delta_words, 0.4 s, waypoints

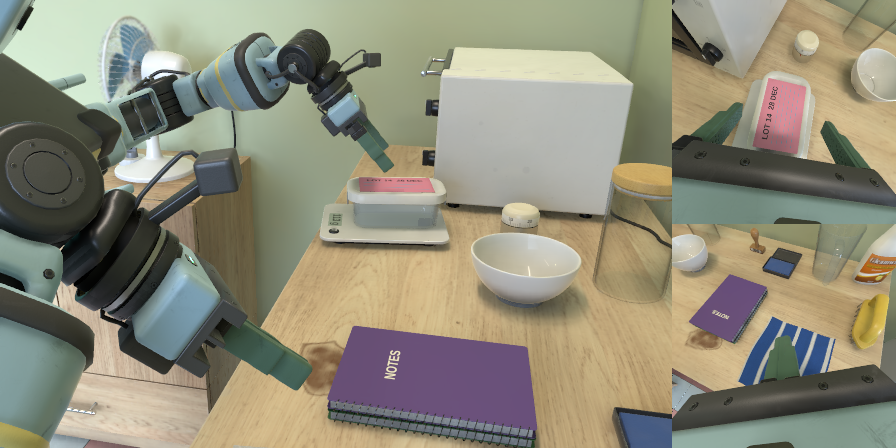R -30 268 379, 72 67 16, 36 -16 -92, 0. L 83 297 1041, 64 77 -1, 0 0 -100, 110. Camera 440, 0 38 92, 100 -1 0

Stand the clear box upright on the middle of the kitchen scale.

R right 0 L left 26 up 54 tipaway 0
